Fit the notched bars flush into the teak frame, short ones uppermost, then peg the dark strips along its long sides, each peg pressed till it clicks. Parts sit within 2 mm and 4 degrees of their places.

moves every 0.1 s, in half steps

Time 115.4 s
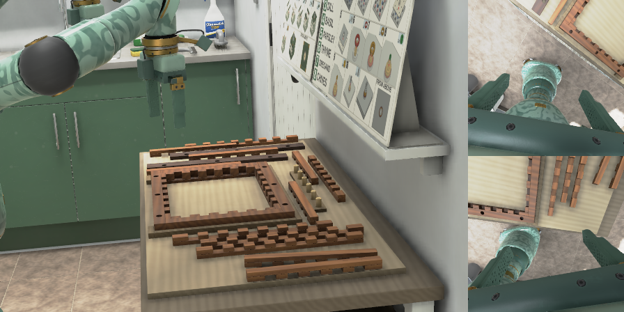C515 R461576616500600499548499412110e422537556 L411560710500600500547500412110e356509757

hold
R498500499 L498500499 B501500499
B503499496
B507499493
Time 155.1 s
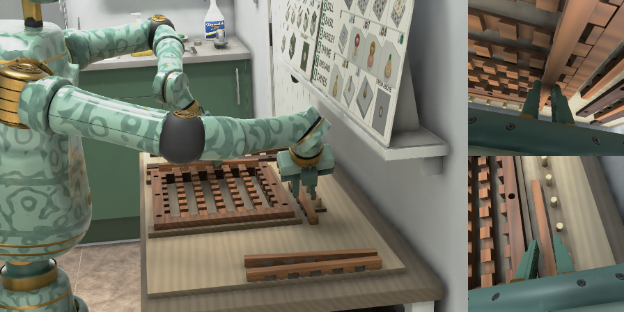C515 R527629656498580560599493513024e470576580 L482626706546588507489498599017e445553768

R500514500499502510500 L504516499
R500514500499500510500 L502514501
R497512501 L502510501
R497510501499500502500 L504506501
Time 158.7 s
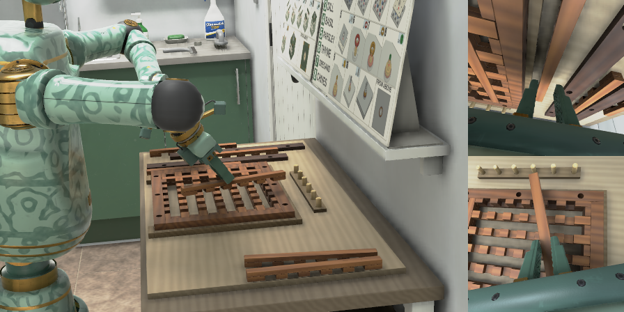C515 R486620655554582521536500407017e470558574 L471630730549587507489499599026e421557790

R451510500499546502500e524486580
R466516501499532502500
R481518500500516500500
R492516499500506500500
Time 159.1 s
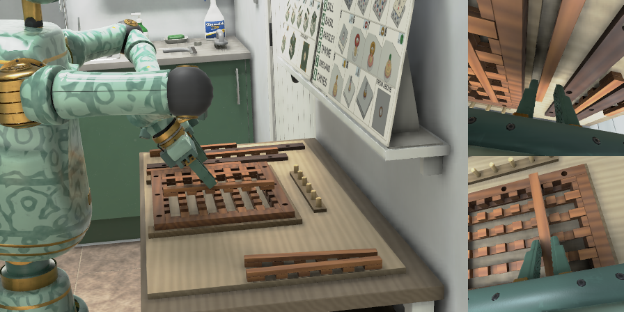C515 R478622655557582507513500401017e474557586 L471630730549587507489499599026e421557790

hold
hold
hold
R501506498504500501500 L498504499
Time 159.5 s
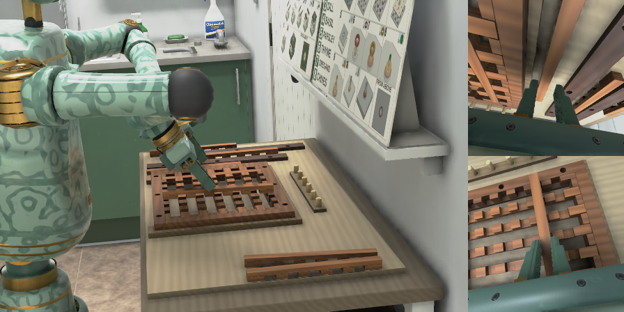C515 R478624655557582507512500401017e474558587 L471630730549587507489499599026e421557790

R501514496508500503500 L498510499
R501516496 L500516500
R501512498 L500518500
R502510501 L498514499
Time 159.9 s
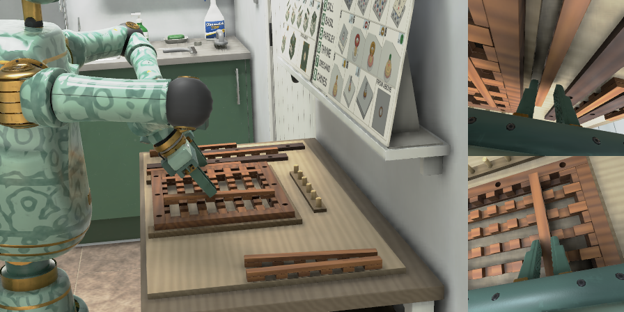C515 R478627654556582510512503401017e473561584 L471634730549587507489498599026e421559790

R502508501501500498500
R502506501
R500508500501500496500
R500512500502500494500
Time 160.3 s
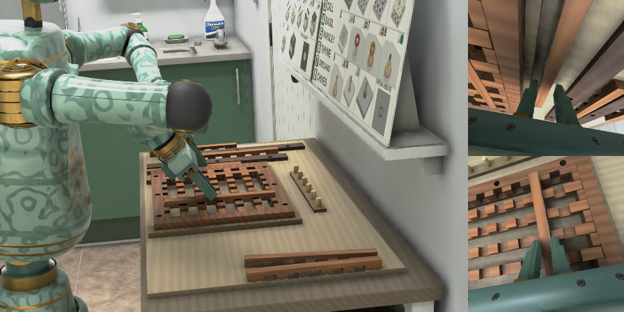C515 R479629654558581510513504401017e473563584 L470634730549587507489499599026e421559790

R498514499
R498514499
R498514499
R498508499
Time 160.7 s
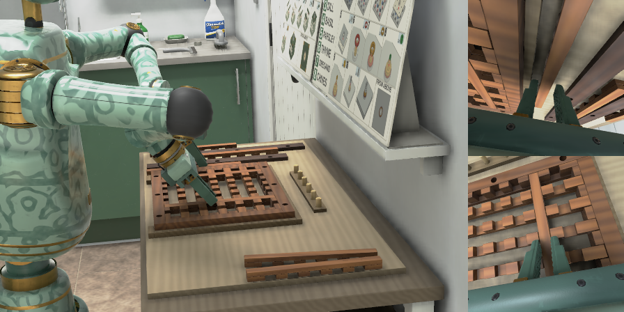C515 R478631654559580511513504401017e473566584 L471634730549587507489499599026e421559790

hold
hold
R500504500500500500511 L500500500500500500474
hold
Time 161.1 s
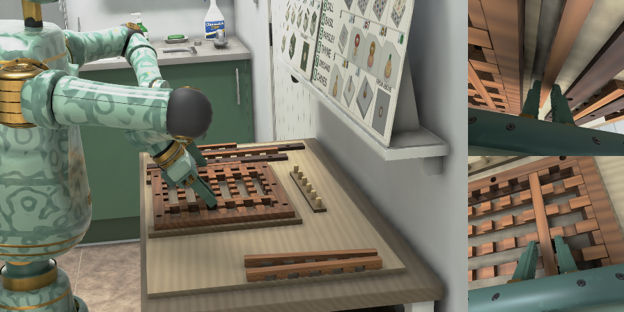C515 R478632654559580511513504401028e473566584 L471634730549587507489499599017e421559790

hold
R498498499
R498494499 L500494500
R498484499 L500486500
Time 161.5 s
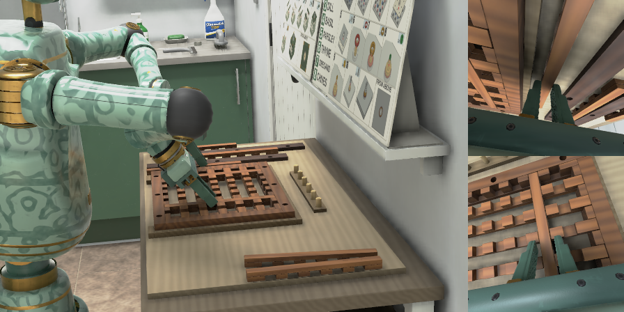C515 R478631654559580511513504401028e473566584 L471633730549587507489499599017e421559790

R502472494 L499472497
R508462484 L500454494
R517462463499500502500 L507448479
R530470436497500503500 L517454455
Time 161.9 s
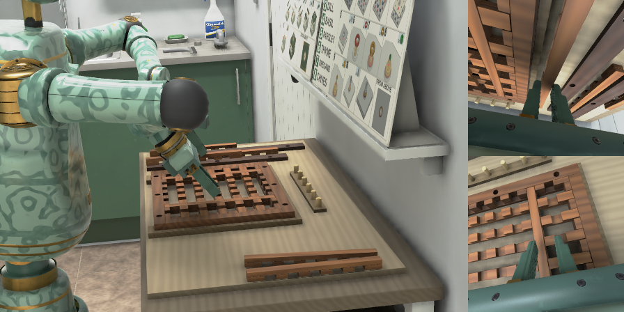C515 R481624649558581510513504401028e472561579 L472625727550587507489499599017e422555789

R542482415499500504500 L526468429501500498500
R552492397499500504500 L536480405
R552496389499500504500 L538490395499500497500
R553498387497500503500 L536498400499500497500
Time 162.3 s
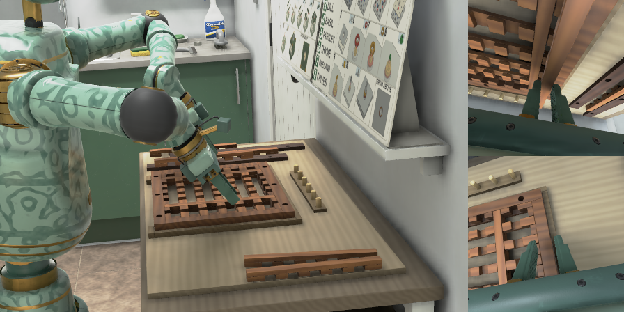C515 R492622628556582510513503401028e460559555 L480621708551586507488499599017e440550774

R554498390496500505500e423490415 L530504417499500496500
R554498390e425490428 L522508434e545500429
R554498390499500504500e428494440 L515512456e528502455
R552500389499500504500e437498455 L507516479
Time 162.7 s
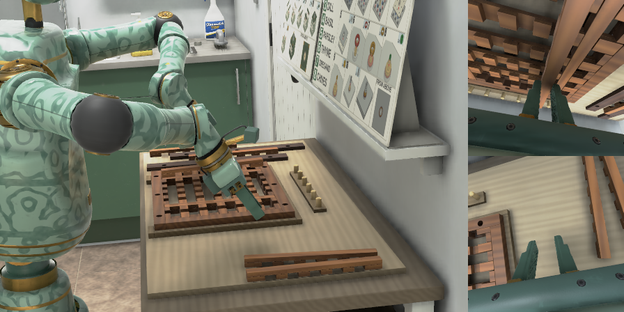C515 R504622605553584508513502401028e444558539 L484623696552585507488499599017e450550760

R552498389496500505500 L502514494
R552498389
R551502393497500503500
R549506398499500504500 L497500501
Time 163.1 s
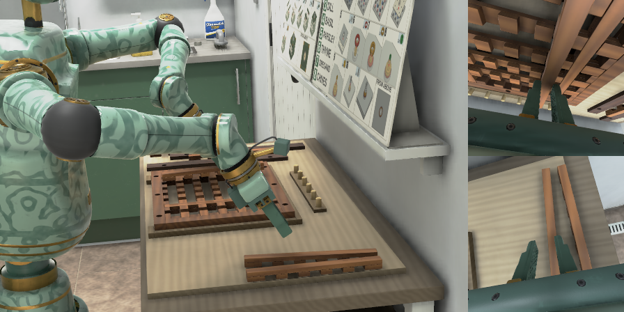C515 R516623582550586507512501401028e434558533 L484625695552585507489499599017e451552759

R542514415499500504500
R530524436
R517528461497500501500
R506526483
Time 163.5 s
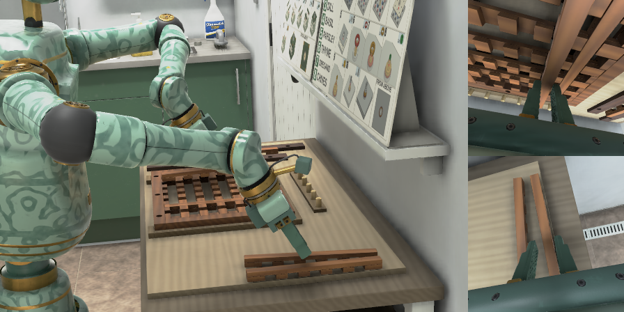C515 R522628570549587507512501401028e433559532 L484625696552585507489499599017e451552759

R499518496 L500498500
hold
hold
hold
hold
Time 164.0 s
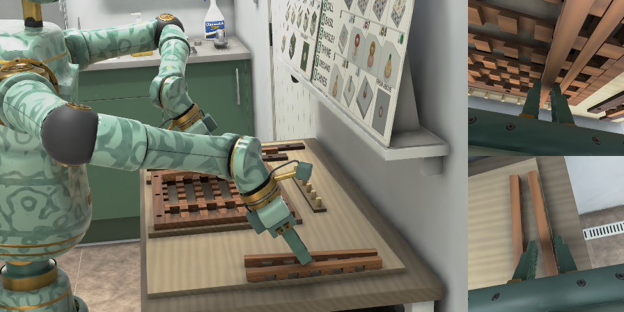C515 R522630570549587506512500401028e434560533 L484625696552585507488499599017e451552759

R501504503 L500502500506500500500
R503510503 L501506498510502501500
R503516503 L501510498508502501500
R502516501 L498512499
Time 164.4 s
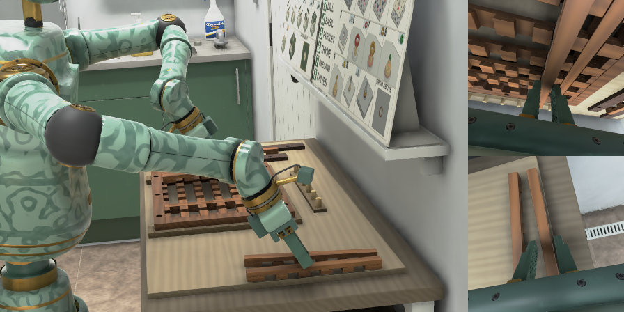C515 R522632571549587506512500401028e435560533 L485627695552585511489494599017e452551756

R500514500 L496510501
R498512499 L494506500
L496508501499500502500
L498510499501500504500
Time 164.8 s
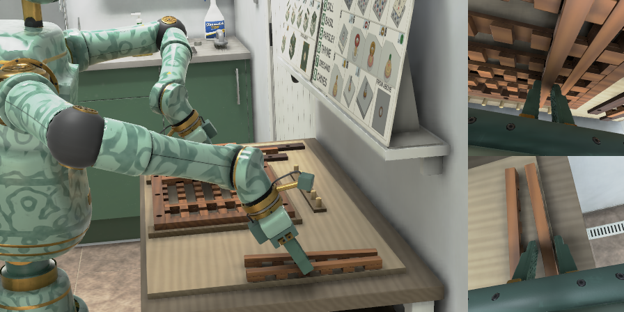C515 R522634570549587506512500401028e435561534 L484629695551585511489494599017e452553756

L500512500500500506500
L500514500
L500514500
L500512500
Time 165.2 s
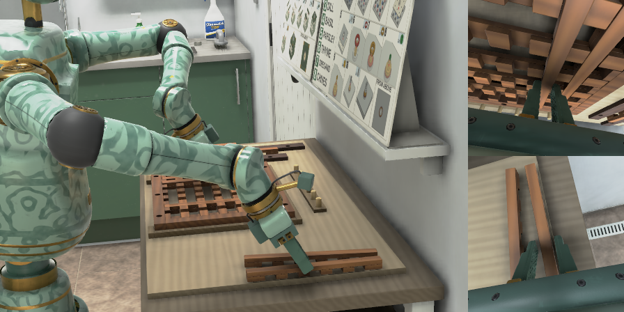C515 R522634570549587506512500401028e435561534 L484632695549587511490494599017e453555756

L500508500
hold
hold
R500500500500500500472 L500502500500500500511
hold
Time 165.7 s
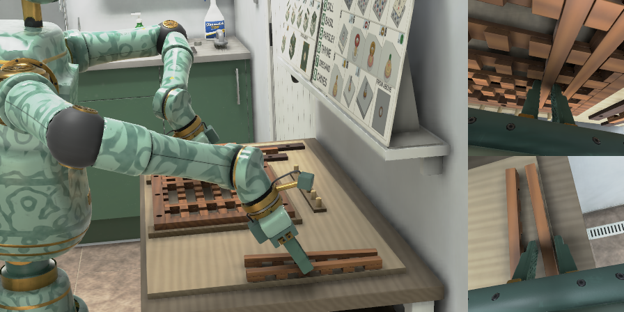C515 R522634570549587506512500401023e435561534 L484632695549586511489494599028e453555755

hold
hold
L498496499
R497490501 L497490501
R497476501 L499480502
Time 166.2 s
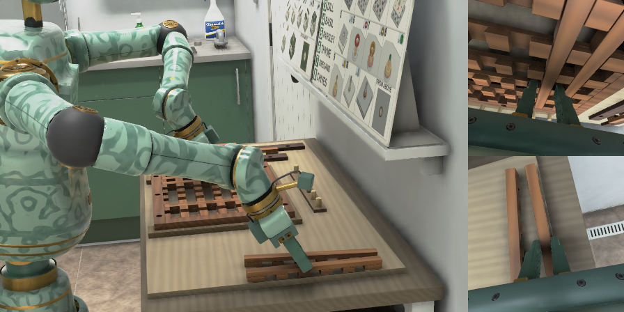C515 R522634570549587506512500401017e435561534 L484632695549586511490494599028e453555755

R496458507 L501472511
R490446516 L502466524
R477446543e493480496 L509470549
R462454569e502480501 L513478574497498501500
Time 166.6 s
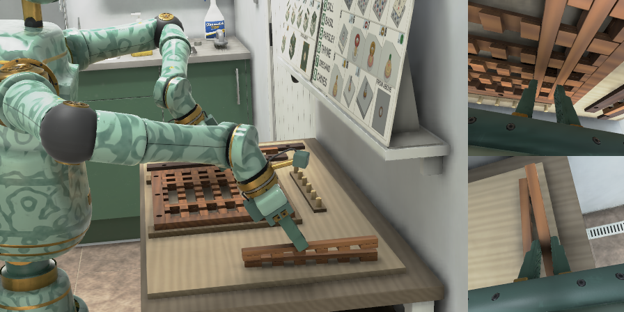C515 R520624574549587506512500401017e433558533 L485626701549586511490494599028e449551761

R449468595499500497500 L518490597
R440482609 L520494610496500499500
R436492614 L520498616
R436496615 L522498617498500499500
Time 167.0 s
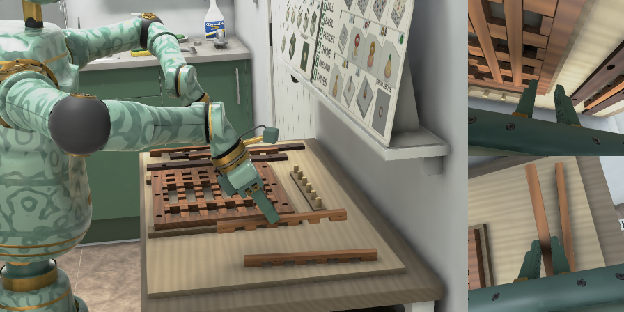C515 R508619595550586505512499401017e438556535 L489624723549587509489496599028e434552780

R435498617501500498500 L523498620498498499500
R437500616e574488557 L522500617
R436500615e581484572 L520502610498500499500
R436500614e585486592 L518506597498500499500
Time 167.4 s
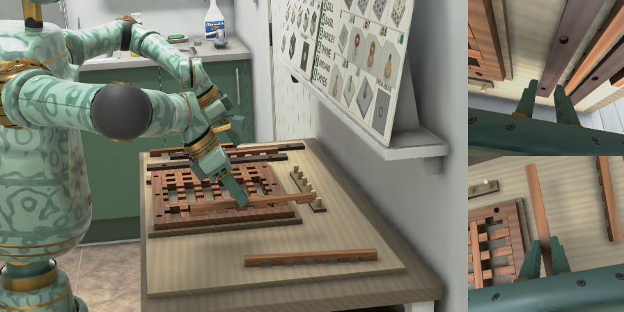C515 R494619620551586505512499401017e453554547 L493625747549587508488498599028e418555791

R438502610503500499500e580492601 L512514576
R445506602e571494608 L509522554
R455514582 L505522529500500500500
R467520561 L501518509
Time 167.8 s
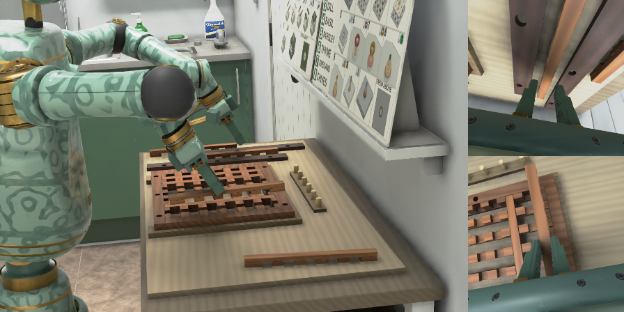C515 R482621640552585506512499401017e468553569 L495629759548587507488498599028e413557794

R481524532 L500510500
R490522509
R497512501
hold
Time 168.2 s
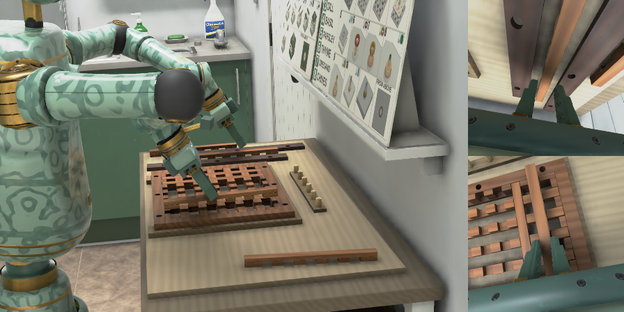C515 R479625645552585506512500401017e470556575 L495630760548587507488498599028e413557794

R500500500
hold
hold
R500504500503500499500 L498504499
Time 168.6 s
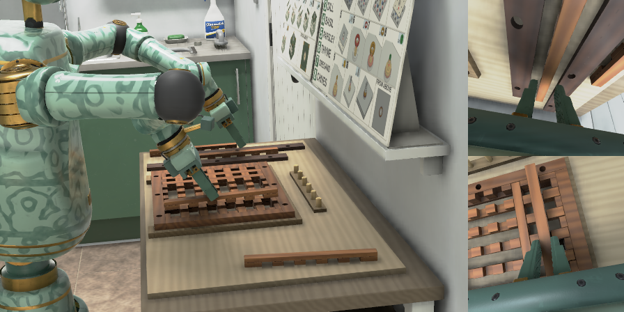C515 R480625645552585506512500401017e470556575 L495630760549587507488498599028e413557794

R502510501504500499500 L498510499
R501512498504500499500 L498514499
R501510498 L498516499
R496508499 L498516499
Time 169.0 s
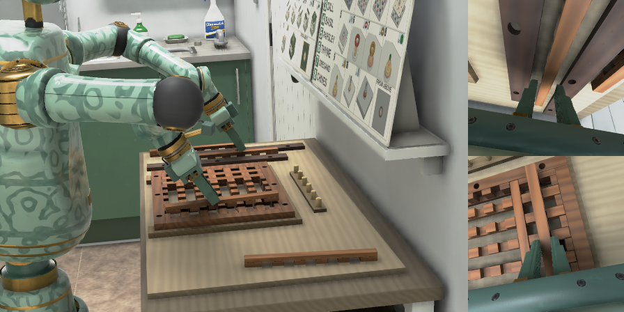C515 R480628645552585508512502401017e470559573 L495634759548587507488498599028e413558794

R494508500 L498514499
R496506501501500503500 L499508502
R498508499501500504500
R500510500500500506500
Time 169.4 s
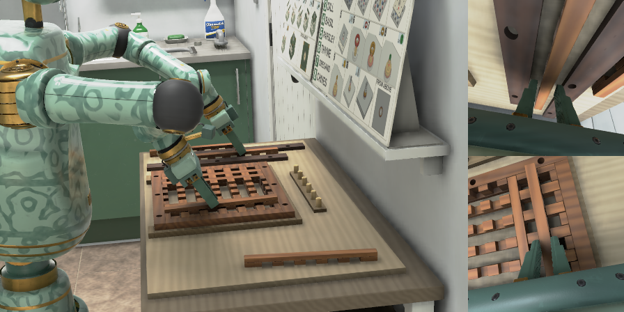C515 R479630645550586509512503401017e470560573 L495635760549587507488498599028e414559793

R502514501
R500514500
R500514500500500500500
hold
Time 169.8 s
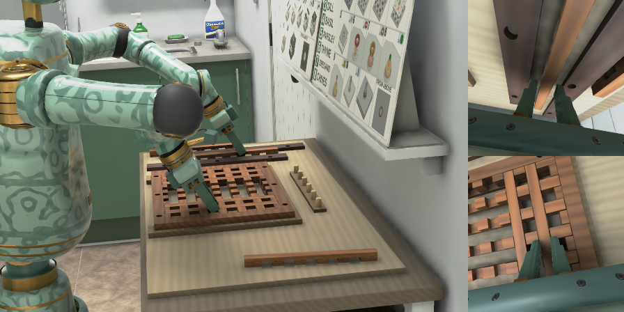C515 R480632645549587509512503401017e470562573 L495635760549587507488498599028e414559794

hold
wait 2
R500504500500500500511 L501498498498500499472
hold
L500500500
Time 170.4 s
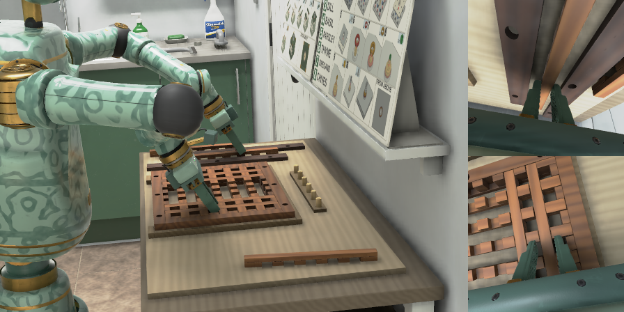C515 R480632645549587508512503401028e470562573 L495635759549587506488499599017e413559794

hold
R501500498 L500498500
R501492498 L500490500
R501480496 L498480499
R506466487 L497462495
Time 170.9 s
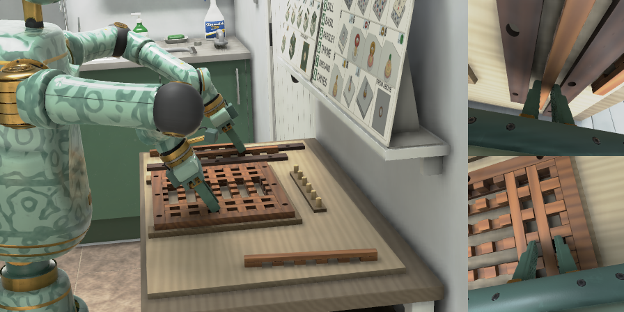C515 R480631644549587508512503401028e470561573 L495633760549587506488499599017e413559794

R515460474500502500500 L498450489
R532466448 L495450465503500499500e510476495
R549478424498504499500 L491456438e522476491
R562488403498506499500 L486468411e543480479
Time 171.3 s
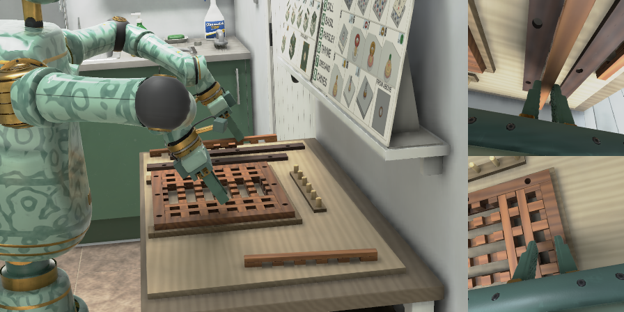C515 R487624634549587507511502401028e463556560 L494624752550587507488498599017e415554793

R568496394498506499500 L483478393500500500500e556482471
R571498391498506499500 L483488382e572484457
R571500391498506499500 L482494380e580486445
R571500389498506499500 L482500380499500497500e581488436
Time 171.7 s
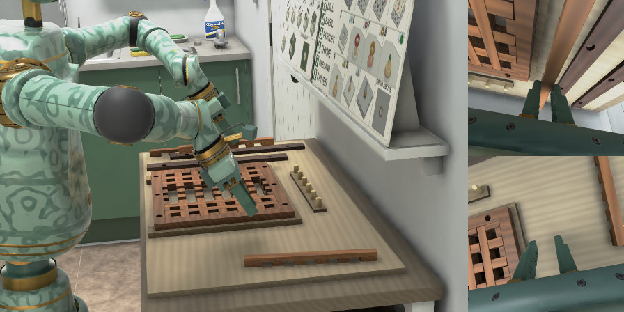C515 R502624612549587504506501400028e450556544 L491620729550586507488498599017e429551784

R571500391498506499500 L481500382
R568500394 L482498380
R561506402498504499500 L481500382500502500500
R550516422498504499500 L482502391
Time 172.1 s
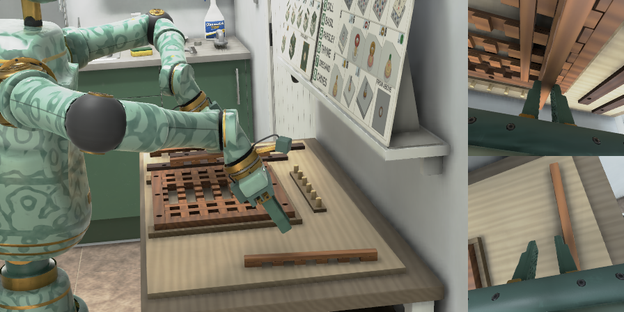C515 R516624590549587502503501400028e442557538 L488620704551586507488499599017e446549766

R536524445 L484506404499500497500
R518526470500502500500 L488512424
R506524489 L491518444
L495520471500502500500
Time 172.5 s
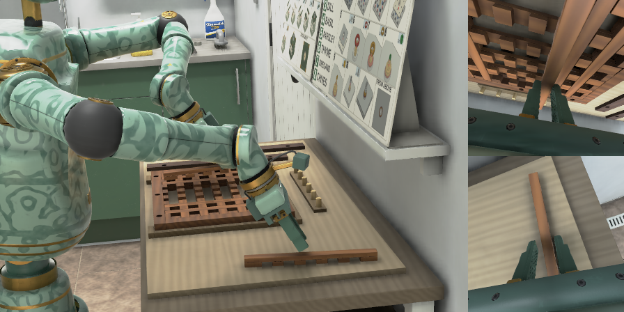C515 R522630583549587501501501400028e441559537 L486623687552585507488499599017e455550750

L497518490
L498510499
R497500501
hold
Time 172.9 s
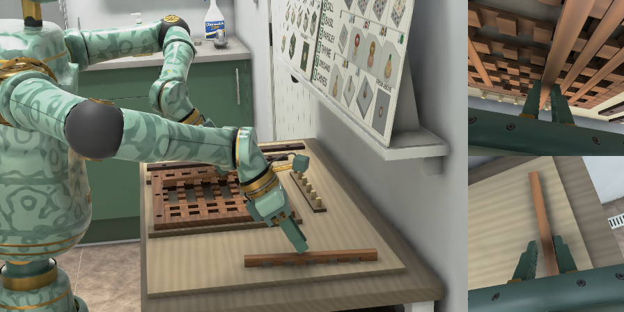C515 R522630583549587501501500400028e441559538 L485626686552585507489499599017e455552749

hold
L499502502496500499500
L497504501492500497500
L498508499
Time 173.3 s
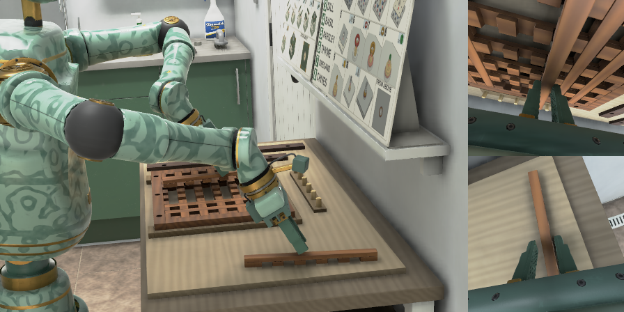C515 R522630583549587501501500400028e441560538 L485626686553585504489502599017e455553750

L500510500
L498510499
L494506500
L494506500499500502500
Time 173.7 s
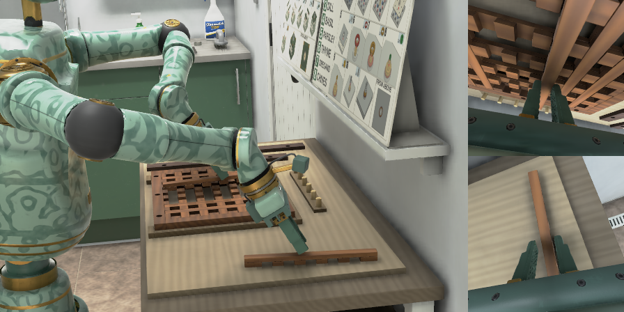C515 R522630583549587501501500400028e441560538 L485628686553585504489502599017e455554750

L497508501499500504500
L502512501501500504500
L502514501501500504500
L500514500
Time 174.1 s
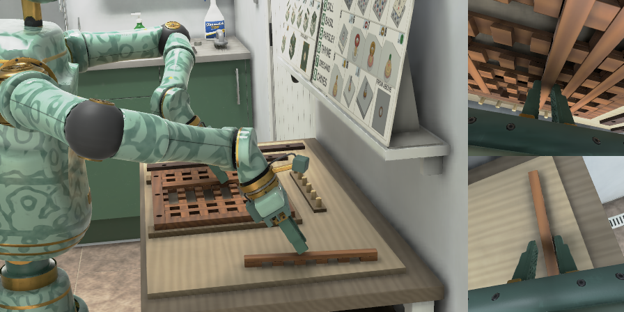C515 R522630583549587501501500400028e441560538 L485631686551586504489502599017e455556750

L500514500
hold
hold
hold
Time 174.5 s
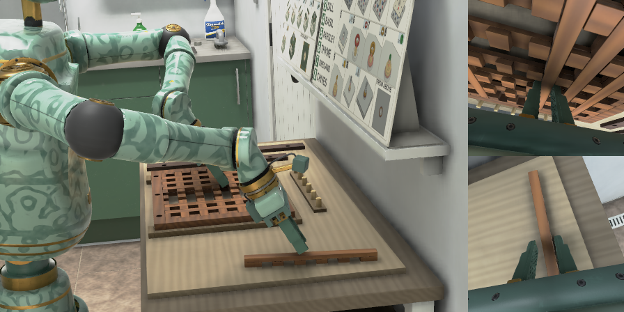C515 R522630583549587501501500400028e441560538 L485633686550586504489502599017e455557750

L497500501500500500511
hold
hold
L500498500
L500494500
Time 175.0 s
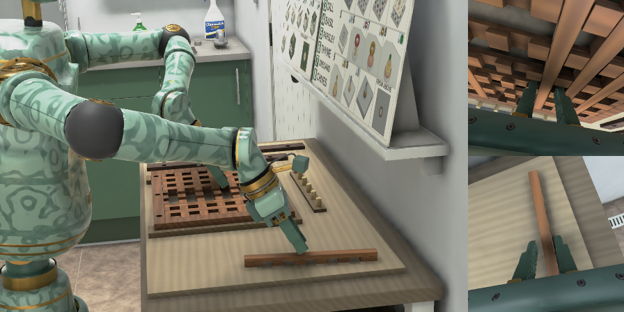C515 R522630583549587501501500400028e441560538 L485633686550586504489502599028e455557750

L500484500
L496474505
L494464517
L489462539
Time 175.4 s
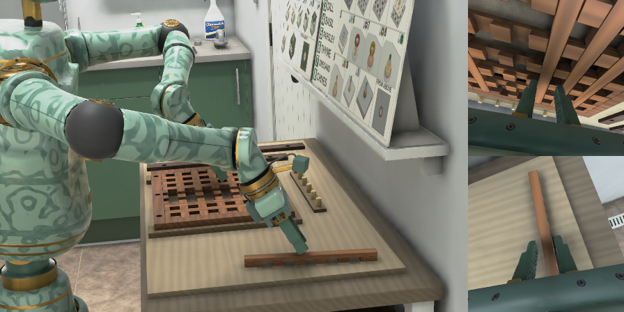C515 R522630583549587501501500400028e441560538 L485628687550586504489502599028e454554752

L480468565
L472480590
L468490607502500501500
L467498617
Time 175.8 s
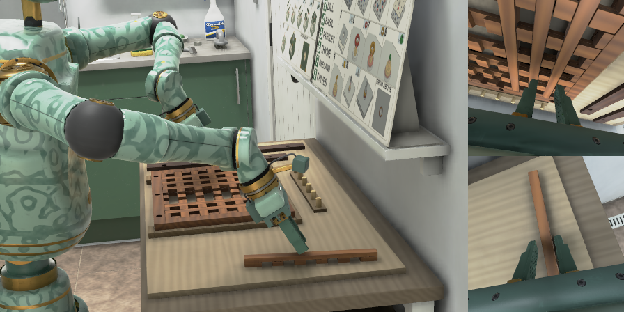C515 R522630583549587501501500400028e441560538 L479623704550586504489502599028e444551770

L466500619
L464500619502498501500
L464498619
L464500619
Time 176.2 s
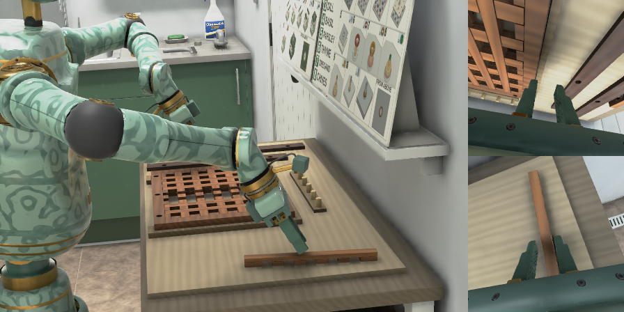C515 R522630583549587501501500400028e441560538 L472623729550587504489501599028e419553791

L464500619504500501500
L463500621
L463500621
L467502616
